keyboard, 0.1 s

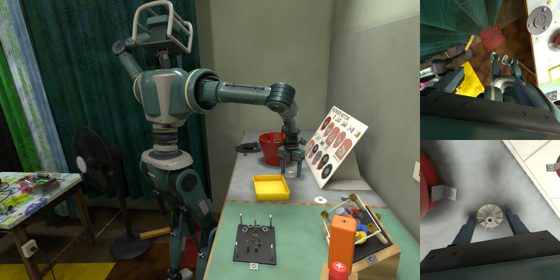R 338 529 1056, 0 100 0, 73 0 -68, 66. L -214 18 1500, 0 100 0, 69 0 -73, 110. Base. Camera 541, -2 30 95, 100 8 0

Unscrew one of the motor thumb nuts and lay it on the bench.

R> r4
